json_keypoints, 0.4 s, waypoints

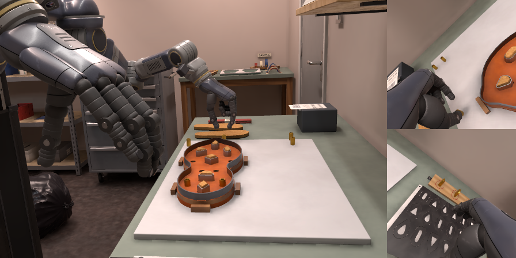R 418 -442 215, 0 0 -100, 100 0 0, 96, tips 15 -12 123, 21 106 124, 4 106 125, -13 107 122, -28 104 102. L 453 280 72, 1 0 -100, -100 7 -1, 11, tips 15 -28 125, 15 -66 125, 7 -43 74, -10 -40 66, -22 -39 60. Base. Camera 593 -780 331, -20 95 -24, 98 20 -6
{"right": {"points": [418.1, -442.3, 335.0, 359.7, -442.1, 215.2, 475.7, -442.1, 214.8], "thumb": [14.9, -12.0, 123.1], "index": [21.1, 105.6, 124.2], "middle": [3.9, 106.3, 125.3], "ring": [-12.5, 106.7, 121.6], "little": [-28.1, 104.3, 102.2]}, "left": {"points": [452.7, 280.2, 191.6, 437.9, 280.7, 71.5, 469.0, 278.5, 71.7], "thumb": [14.9, -28.3, 124.6], "index": [15.0, -66.0, 125.2], "middle": [6.6, -42.9, 73.8], "ring": [-10.1, -40.4, 66.1], "little": [-21.6, -38.6, 59.7]}, "base": [0.0, 0.0, 0.000]}

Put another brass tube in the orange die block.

{"right": {"points": [418.0, -443.1, 334.3, 359.7, -443.0, 214.5, 475.7, -443.0, 214.2]}, "left": {"points": [452.8, 293.6, 177.6, 437.1, 293.7, 57.6, 468.3, 293.7, 57.6], "thumb": [14.6, -27.5, 124.6], "index": [14.6, -65.0, 126.0], "middle": [6.5, -43.1, 73.7], "ring": [-10.1, -40.5, 65.9], "little": [-21.1, -39.1, 59.4]}, "base": [0.2, -0.2, 0.000]}
